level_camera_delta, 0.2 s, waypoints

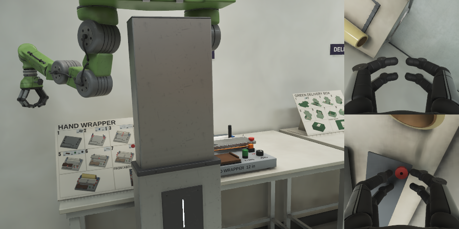R -100 397 1642, 1 100 0, -54 0 84, 37, tips 18 -26 146, 18 26 146, -18 26 147, -18 -26 147. L -659 151 1340, 0 100 0, -61 0 -79, 14, tips 18 15 131, 18 -15 131, -18 -15 130, -18 15 131. Base. Camera 462, -1 15 99, 100 4 0

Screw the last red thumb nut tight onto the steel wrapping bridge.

R500500500500500500501t500501500i500500500m500499500r500501500 L500500500t500500500i500500500m500500500r500500500 B500500500
